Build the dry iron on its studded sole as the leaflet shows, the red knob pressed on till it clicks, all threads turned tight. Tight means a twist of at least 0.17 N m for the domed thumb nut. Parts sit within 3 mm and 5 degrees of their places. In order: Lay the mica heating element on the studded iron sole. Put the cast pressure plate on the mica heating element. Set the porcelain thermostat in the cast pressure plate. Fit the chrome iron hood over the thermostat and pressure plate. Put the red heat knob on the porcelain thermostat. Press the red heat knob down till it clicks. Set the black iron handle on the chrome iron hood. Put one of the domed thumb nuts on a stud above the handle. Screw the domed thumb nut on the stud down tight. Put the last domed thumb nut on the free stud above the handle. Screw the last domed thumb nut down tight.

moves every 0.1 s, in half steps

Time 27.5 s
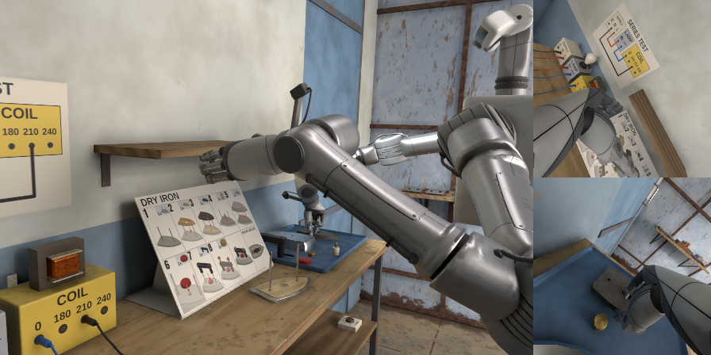C507 R548604635500600500551500586008t517541631i516582634m507549568r489547560e614517609 L486512445478508597592470523104t509510633i525388635m506387635r489387631e579546355

Rt503539476
Rt503539476
R504500499t501522490i506462489
Rt500501500i500500501
Rt500500499i498501500
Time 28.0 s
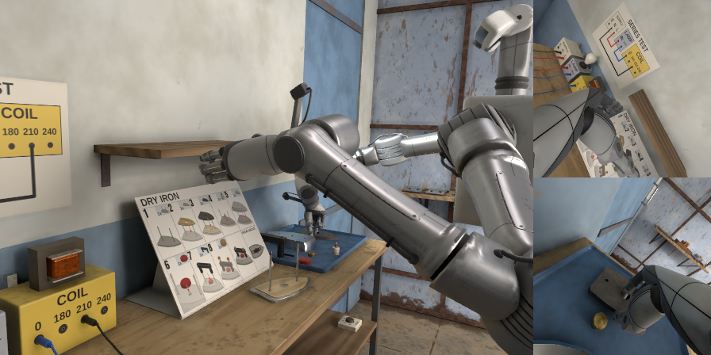C507 R548605635501600500551499586011t516537633i520580635m507549568r489547560e614518608 L486512445478508597592470523104t509510633i525388635m506387635r489387631e579546355

R500494500t501503498i497504499
Rt501502499i499502499
hold
R504492501500502500500
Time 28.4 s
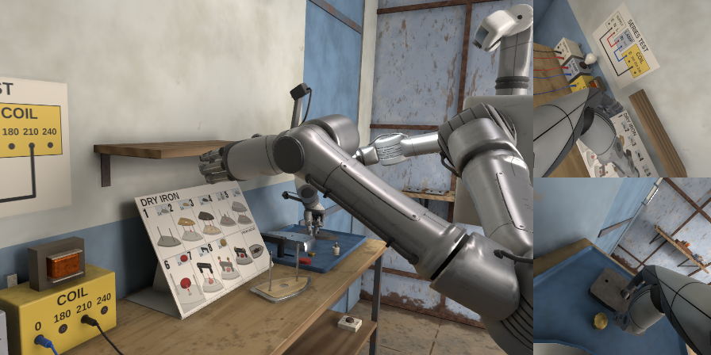C507 R548604635500600500551500586013t517538632i516585634m507549568r489547560e614517608 L486512445478508597592470523104t509510633i525388635m506387635r489387631e579546355

R504478501t498491503i500498502m500498513r500496511
R504466501500500500500i500496502
R503466499499498502500i500496501r500498509
R503474499i500495500e506494506
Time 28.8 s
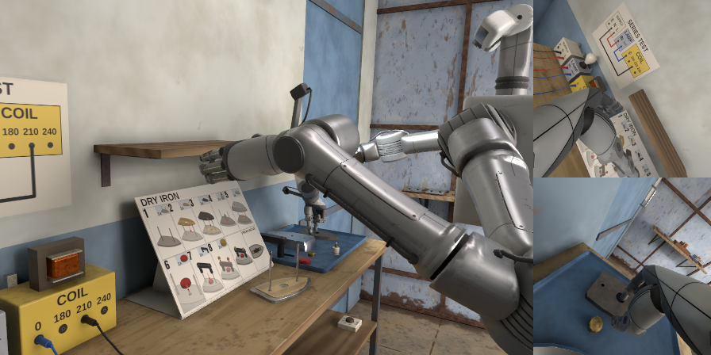C507 R548599635500600500551500586018t515530634i516581636m507547580r489543571e615514610 L486512445478508597592470523104t509510633i525388635m506387635r489387631e579546355

R502486501t499494500
hold
hold
R503498499t500498500
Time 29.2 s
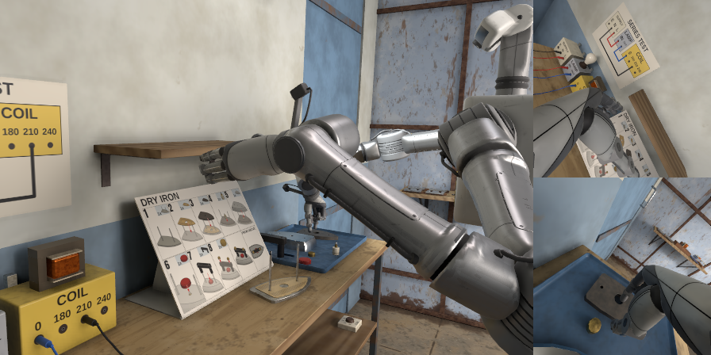C507 R548597635500600500551500586022t514524634i516578635m507547580r489543571e615514611 L486512445478508597592470523104t509510633i525388635m506387635r489387631e579546355

hold
hold
Rt500499500i500502500
Rt499492501i501510502m499501512
Rt497480501i502521501m498510533
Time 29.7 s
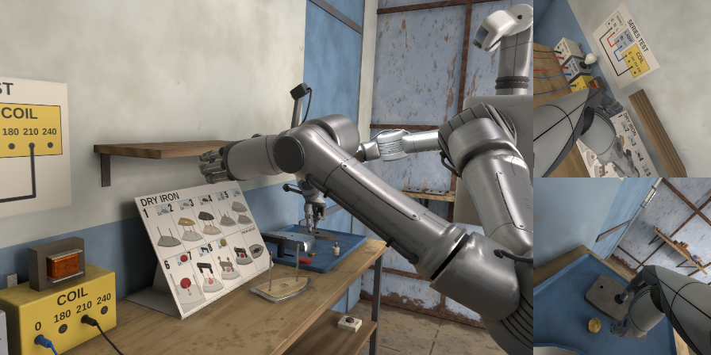C507 R548597635500600500551500586031t513519635i517585637m506546588r489543571e616514611 L486512445478508597592470523104t509510633i525388635m506387635r489387631e579546355

Rt495472499i505525500m497539549
Rt496475498i508522498m500561540
Ri507513498m502549519
Rm503530503
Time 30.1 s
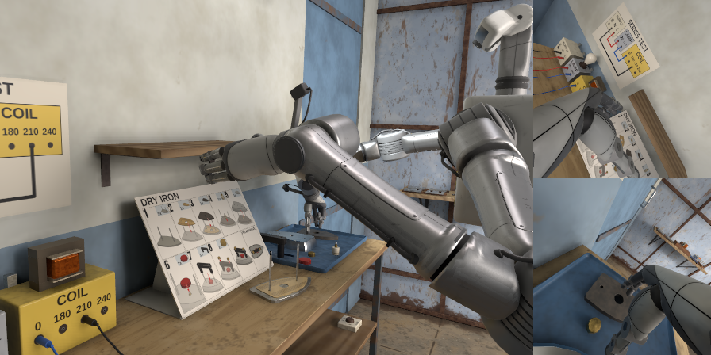C507 R548597635500600500551500586101t509491633i525611635m506605636r489543571e615514611 L486512445478508597592470523104t509510633i525388635m506387635r489387631e579546355

hold
Rm500505500
R505496506t501505501i500497501m500496500
R510496514i500496501
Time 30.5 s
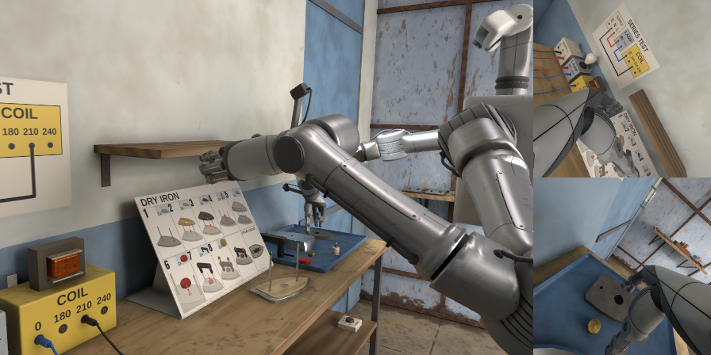C507 R548597635500600500551500586101t509493634i525610636m507610636r489543571e616514611 L486512445478508597592470523104t509510633i525388635m506387635r489387631e579546355

R517494526i500496500
R524494537
R522498536t500507501i500500501m500496500r500500499
R514510523t500500499i501500500m500499500r499500500
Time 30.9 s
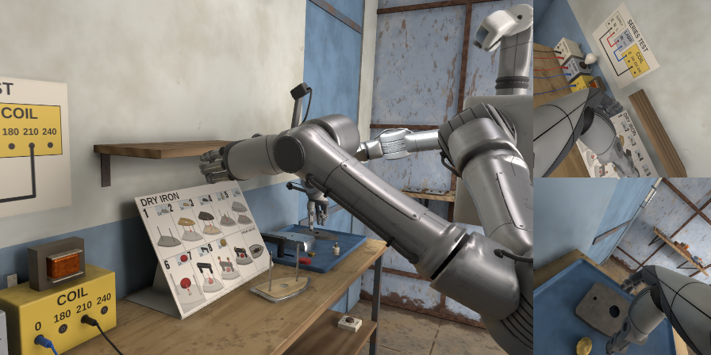C507 R552597642500600500551500586092t510498634i525608636m507606635r489543571e619513613 L486512445478508597592470523104t509510633i525388635m506387635r489387631e579546355

R508512509t500499500i500499500r499500500
R504506501r500500501
Rt500498500m500501500r501500500
hold
hold
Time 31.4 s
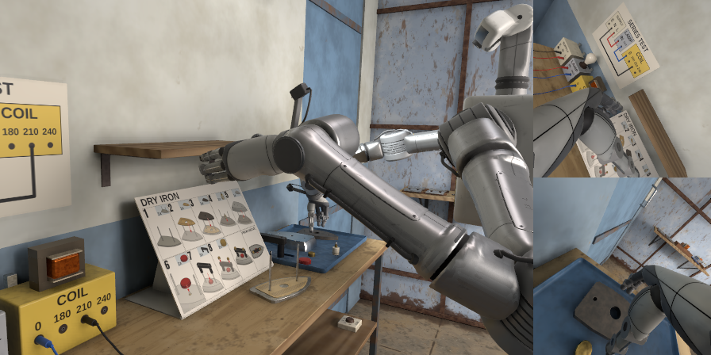C507 R552598643500600500551500586095t510495634i525606636m507607636r489543571e619514613 L486512445478508597592470523104t509510633i525388635m506387635r489387631e579546355

R502508501
R502518501
R503524499
R503522499
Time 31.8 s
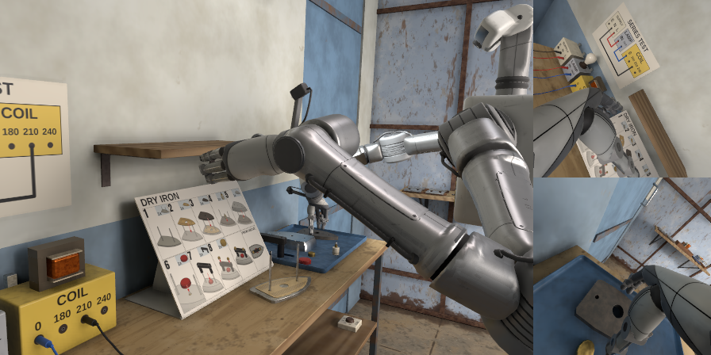C507 R552601643500600500551500586095t509495634i525606636m507607636r490543571e618516612 L486512445478508597592470523104t509510633i525388635m506387635r489387631e579546355

R504518501
R504512501
hold
hold
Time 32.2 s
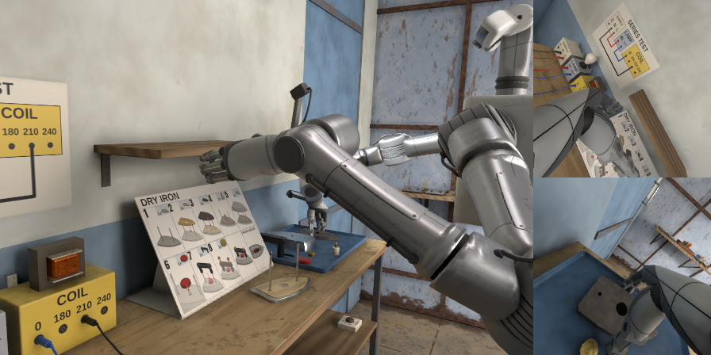C507 R552605643500600500551500586096t509495634i525607636m507607636r490543571e618518611 L486512445478508597592470523104t509510633i525388635m506387635r489387631e579546355

hold
Rt500503500i500497500m500497500
Rt501504500i500495500m500495500
Rt501504500i500498500
Rt501504500i500501500m500501500
Rt501504500i500502500m500501500
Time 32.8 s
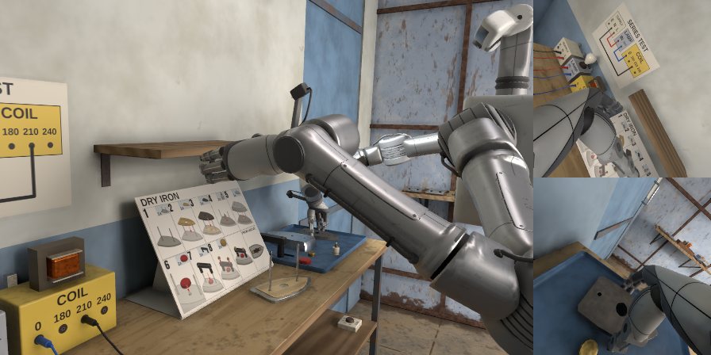C507 R552605643500600500551500586088t510501634i525605635m507605635r490543571e618518611 L486512445478508597592470523104t509510633i525388635m506387635r489387631e579546355

Rt501504500
Rt499500500i500499500
Rt501523500i499487502m500487500r500500499
Rt503548492i499474501m499474497r500500497
Rt507566481i498464499m499466494
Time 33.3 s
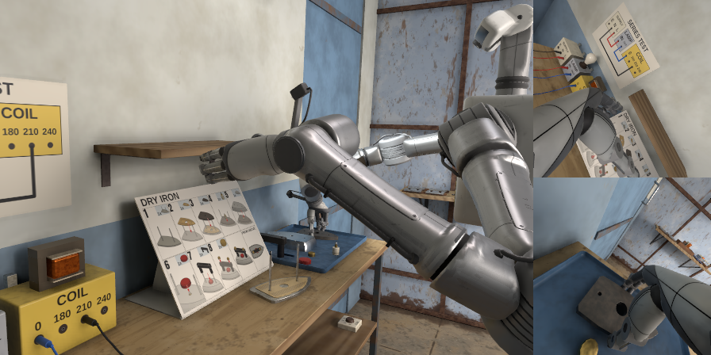C507 R552605643500600500551500586083t511504634i525604636m507603635r490543570e618518611 L486512445478508597592470523104t509510633i525388635m506387635r489387631e579546355

R502492501t506565481r500500497
R502480501t507565479i498464497m500465493r500500497
R501458498500498500500t507565479i498464498r500500497
R501430492500496500500t507565479r500500497
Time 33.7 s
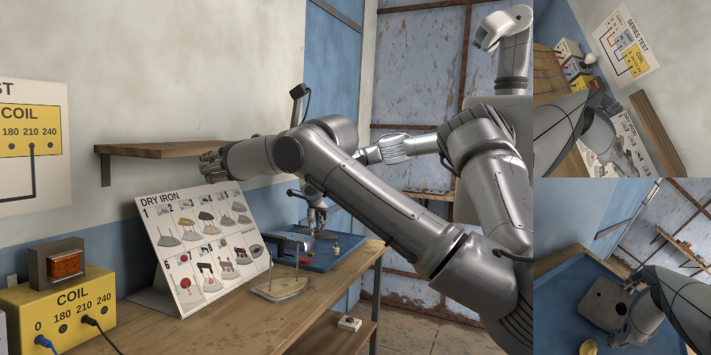C507 R552602643500600499551501586082t511504635i527603636m508603635r490544566e619516612 L486512446478508597592470523104t509510633i525388635m506387635r489387631e579546355

R495416469502492501500t507566479r500501497
R486416437500484500500t507566479r500501497
R477428413500476500500t507566479r500501497
R474444404501474498500t507566479
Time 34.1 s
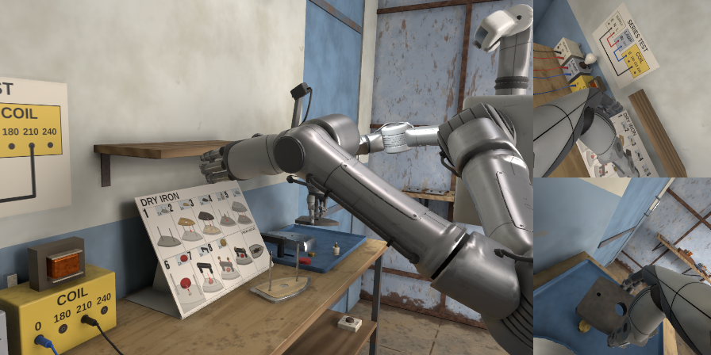C507 R549587632499600500541500591082t511504635i527603636m508603635r490545562e620506615 L486512445478508597592470523104t509510633i525388635m506387635r489387631e579546355

R475456400501474498500t507566479r499501498
R475458400498472499500t507566479
R475460400498472499500t507566479r500502499
R474462397500472500500t507566479e469486480
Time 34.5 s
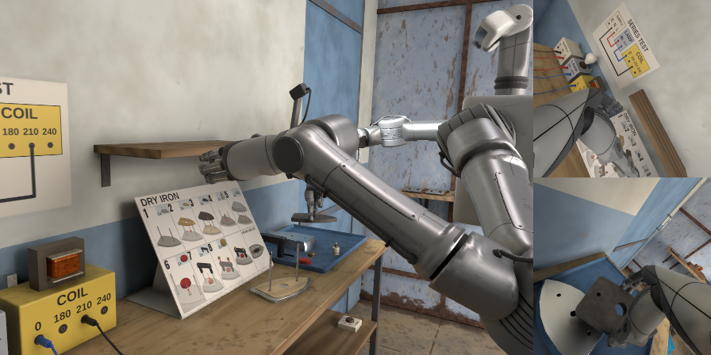C507 R543580611500600500522500598082t511504635i527603636m508603635r489546560e615501612 L486512445478508597592470523104t509510633i525388635m506387635r489387631e579546355

R474464397500472500500t507566479r500501500
R474466397498472499500t507566479
R474470397498472499500t507566479i496465498
R474474397499472502500t507566479
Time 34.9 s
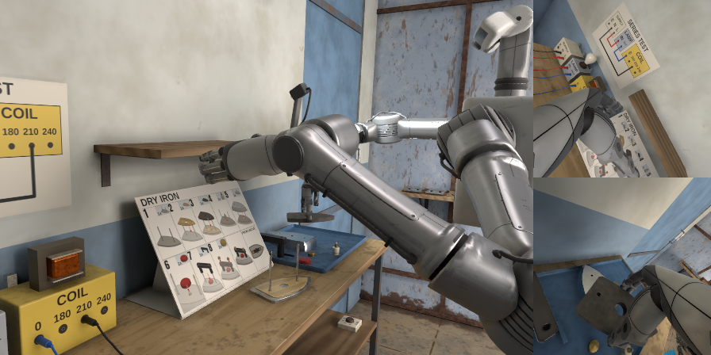C507 R537575589501600500501500600082t511504635i527603636m508603635r489547560e607498606 L486512445478508597592470523104t509510633i525388635m506387635r489387631e578546355

R474476397499472502500t508566479
R474476397500472500500t508566479
R474480395498472499500t508566479
R474480395498470499500t508566479
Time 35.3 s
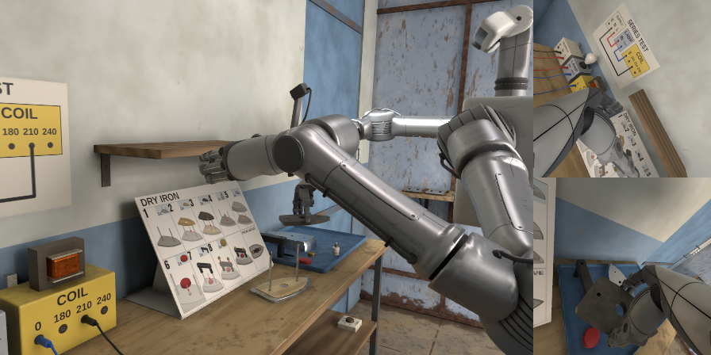C507 R530572567500600500481500598082t511504635i526603636m508603635r489547560e598496596 L486512445478508597592470523104t509510633i525388635m506387635r489387631e578546355

R474484395499470502500t508566479e457500449
R474484397499472502500t508566479e457502444
R476488398500472500500t508565479e458504441
R476490398500472500500t508566479e461498437
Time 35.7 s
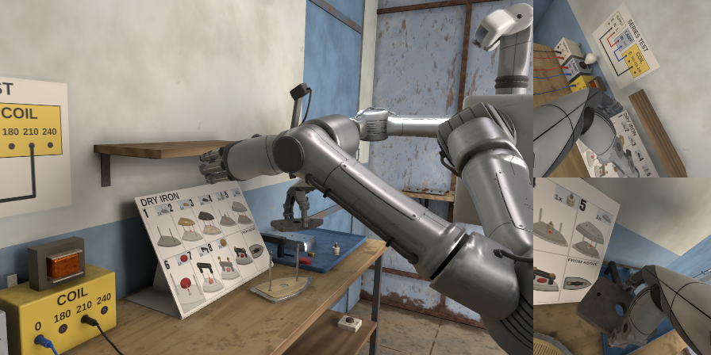C507 R524570545501600500460500592082t511504635i526603636m508603635r489547560e589496585 L486512445478508597592470523104t509510633i525388635m506387635r489387631e579545355

R474488395499472502500t508566479e462500434 Le496502501
R474488395499472502500t508566479e465498432
R475492400499472502500t508565479
R477492407499474502500t508566479
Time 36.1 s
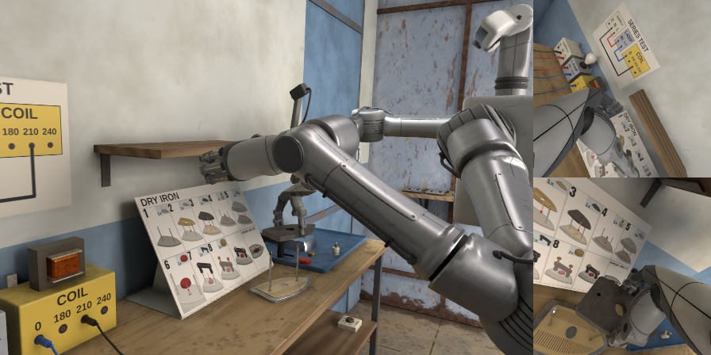C507 R518570523500600501442500582082t511504635i526603636m508602635r489547560e581496571 L486512445478508597592470523104t509510633i525388635m506387635r489387631e578546355

R484494426497478501500t508566479
R490498451497486501500t508566479
R496500478499492502500t508566479
Rt508566479
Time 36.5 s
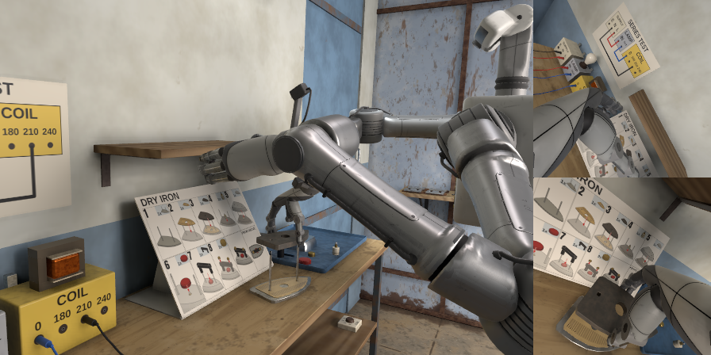C507 R515571511500600500434500575082t511504635i526603636m508602635r489547560e578497563 L486512445478508597592470523104t509510633i525388635m506387635r489387631e578546355

Rt508566479
Rt508566479
Rt508566479m498465494
Rt508566479
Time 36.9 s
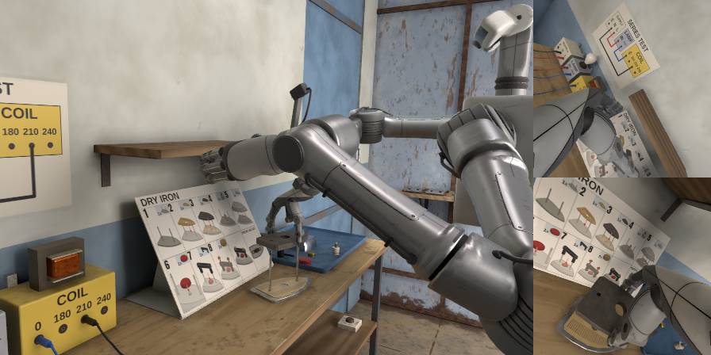C507 R515572511500600500433500574082t511504635i526603636m507602635r489547560e578497563 L486512445478508597592470523104t509510633i525388635m506387635r489387631e578546355

Rt508566479
Rt508566479
Rt508566479
Rt508566479
Rt508566479
R504490499t508566479
Rt508566479
Rt508566479
R504492501t508566479
R504498501498500499500t508566479
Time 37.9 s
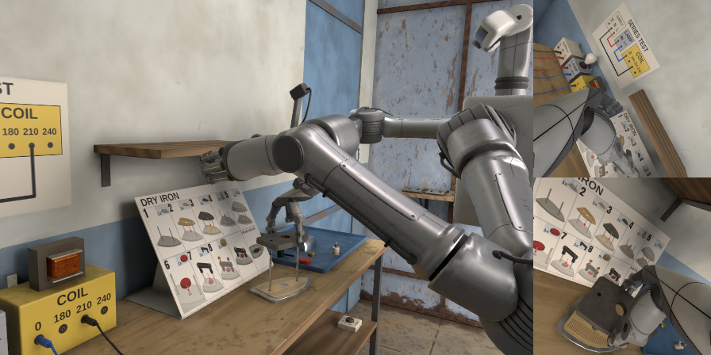C507 R515572511500600500433500574082t511504635i526603636m507602636r489547560e578497563 L486512445478508597592470523104t509510633i525388635m506387635r489387631e578546355

R504504499496502499500t507566479
R504506499t507566479
R504504499t507566479
R504502501t507566479
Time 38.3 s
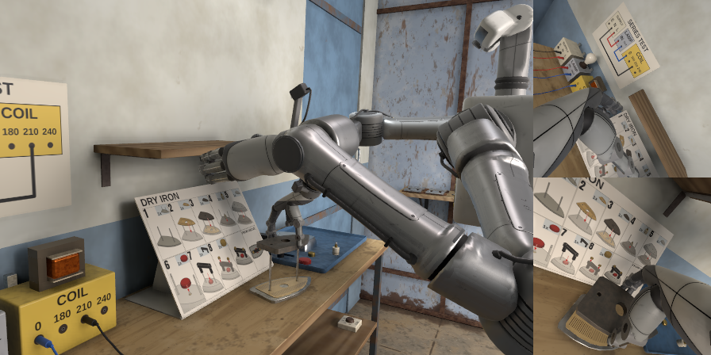C507 R515575511501600498434502575082t511504635i526603636m507602636r489547560e578499563 L486512445478508597592470523104t509510633i525388635m506387635r489387631e578546355

R504502501t507566479
R503506499t507566479
R503510499t507565479
R504526499t507565479
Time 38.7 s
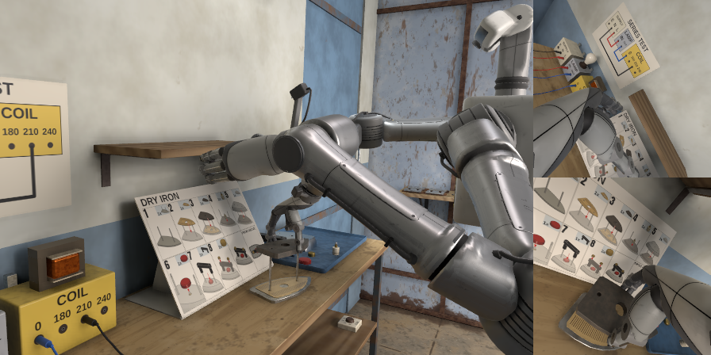C507 R515578511501600498433502575082t511504635i526603636m507602636r489547560e578501563 L486512445478508597592470523104t509510633i525388635m506387635r489387631e578546355

R504542501t507566479
R504552501t507566479e501548490
R504554501t507566479e502550488
R504558499t507565479e500540485
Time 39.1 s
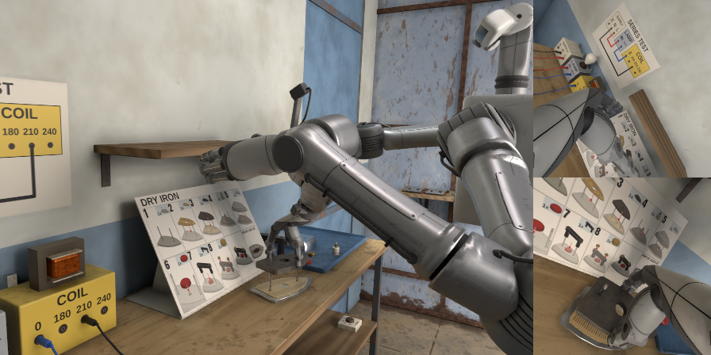C507 R515590511501600498434502575082t511504635i526603636m507602636r489547560e579510561 L486512445478508597592470523104t509510633i525388635m506387635r489387631e579545355

R504554501t507566479e504548489
R504540499t507566479e508554494
R504526499t507566479
R504514499t507566479m500466494
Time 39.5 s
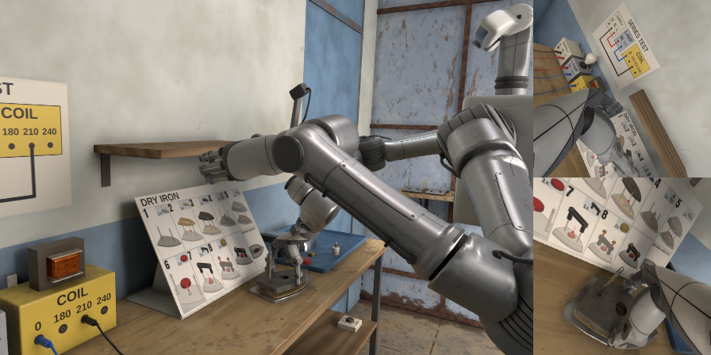C507 R515600511501600498434502575082t511504635i526603636m507602636r489547560e580519560 L486512445478508597592470523104t509510633i525388635m506387635r489387631e578545355

R503504499t507566479
Rt506565479
R504494501t506565479
Rt506565479
Rt506566479
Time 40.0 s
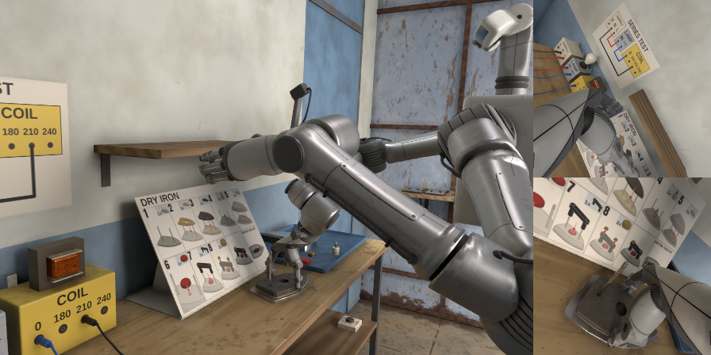C507 R515603511500600498433501575082t511504635i526603636m508602636r489547560e580520560 L486512445478508597592470523104t509510633i525388635m506387635r489387631e578546355

Rt506566479
Rt506565479
R504498501t504552489i498473500m499474497
Rt500518500i499491501m500491500
Rt500499500i500501500m500500501
Rm500501500
Ri500501500
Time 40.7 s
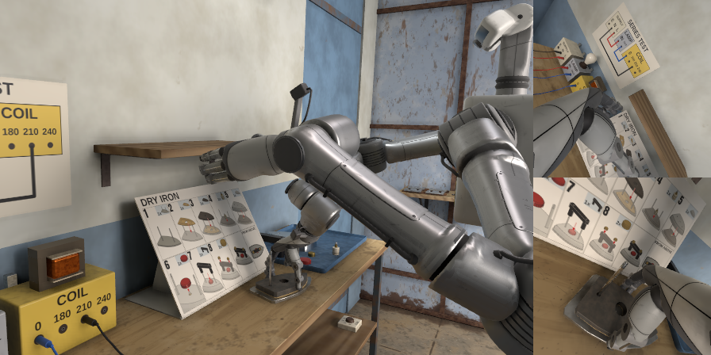C507 R515603511500600498434501575087t511501634i527604636m508604636r489547560e580520559 L486512445478508597592470523104t509510633i525388635m506387635r489387631e578546355

R503496499t500501500m500501500
R503494499500502500500t500498499i500503500m500502500
R503488499i499507500m500507500r500499503
R502480501500500500500t500497499i499507499m499508499r500497506
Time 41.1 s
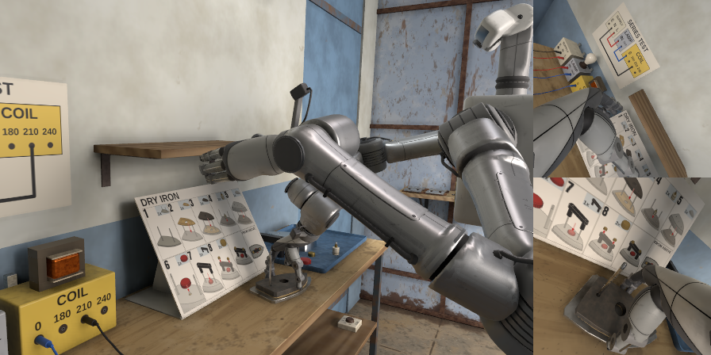C507 R515602511501600498434502575092t510500633i526609635m508607636r489547561e580520559 L486512445478508597592470523104t509510633i525388635m506387635r489387631e578546355

R502476501t499494500m499505500r500497507
R504476501499498502500t499494500i500501500m499502500r500498507
R504484501t499497500
Rr500500503
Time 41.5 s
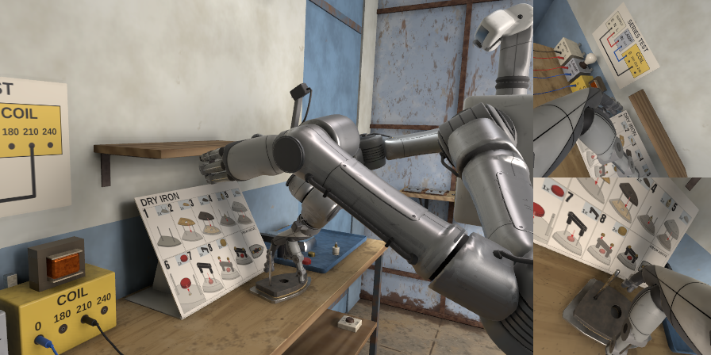C507 R515598511500600498433501575103t509494633i526613635m507613636r489543570e580517561 L486512445478508597592470523104t509510633i525388635m506387635r489387631e578546355

Rt500501500
R503498499
hold
Rm500499499
R502490501t501505501i500496501m500496500
R502474501t501509501i500493501m500493500
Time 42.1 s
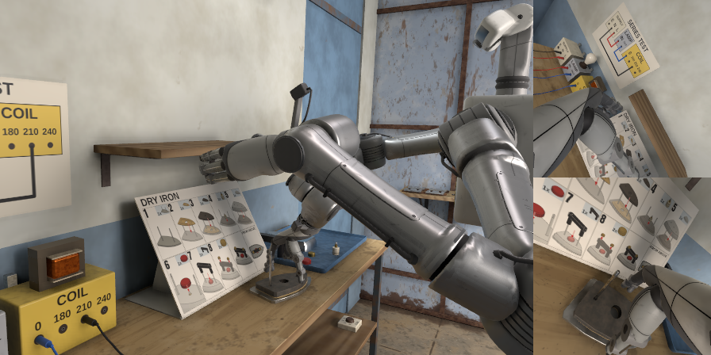C507 R515597511500600498433501575099t510496633i526611635m507611635r489543571e580517561 L486512445478508597592470523104t509510633i525388635m506387635r489387631e578546355

R502450501t502511500i500491500m500491500
R504426499t502511500i500491500m500490500
R504406501t502510500i500490500m500490500e496452511
R505396504t502510500i500490500m500489500
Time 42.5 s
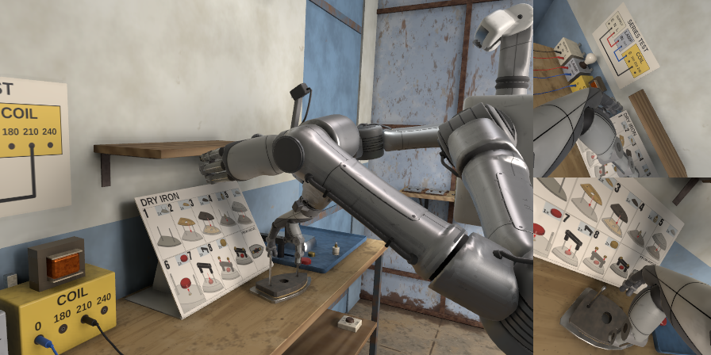C507 R515583511500600498434501575073t512510634i526599636m507599635r489543571e579509563 L486512445478508597592470523104t509510633i525388635m506387635r489387631e578546355

R525410514499500508500t502510500i500490500m500489500
R554440536500502521500t502510500i500490500m500489500
R578472552499502529500t500502500i500490500m500489500
R589490562500502534500t500501500i500490500m500495500e543498583
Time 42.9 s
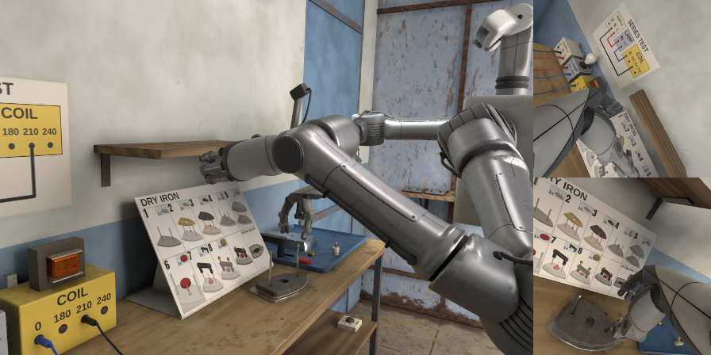C507 R524569518486599498434493575048t514521634i526585636m507585635r489543571e583499576 L486512445478508597592470523104t509510633i525388635m506387635r489387631e578546355

R591500564500504532500t500502500i500495500m500495500e542498578
R590506566501504530500i500496500m500496500e536478560
R586508571503504524500i500496499m500497499e530452543
R582510578505504518500t501516497i499490498m500492498r500500498e532454539
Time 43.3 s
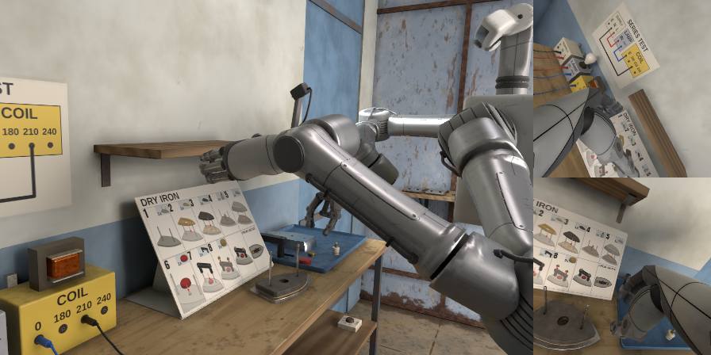C507 R541570532465594499439478576040t514522634i526578636m506579635r489543571e592494589 L486512445478508597592470523104t509510633i525388635m506387635r489387631e578546355

R574512584505504510500t500501500i500499500m500499500r500500501e540472546
R565514588506504500500i500503501
R556516593505504491500
R547520597503504484500
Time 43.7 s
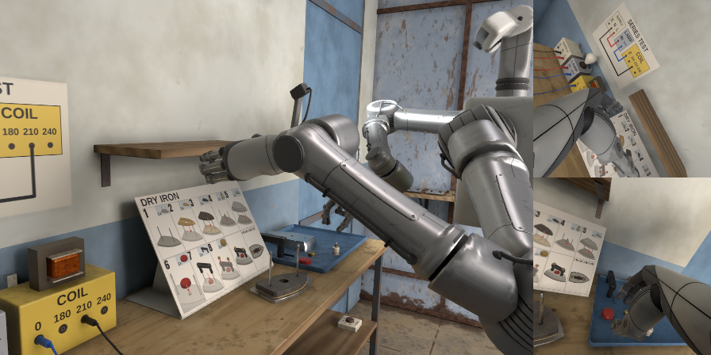C507 R554573550462593503442474577037t514524634i525578636m507578635r489543572e603489601 L486512445478508597592470523104t509510633i525388635m506387635r489387631e578546355

R536522599501504477500
R527522601498504472500t500499500
R519524600498504468500
R513528597496502465500
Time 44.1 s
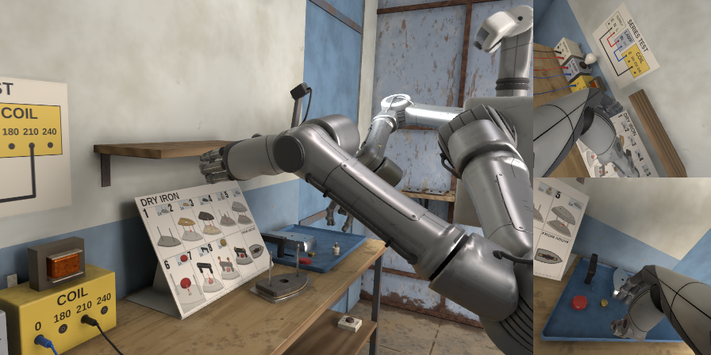C507 R561578571481598503440486578039t514523634i525578636m506578635r489543572e618483613 L486512445478508597592470523104t509510633i525388635m506387635r489387631e578546355

R511538585495502469500
R509552566495502475500
R508556542497502484500
R504546520
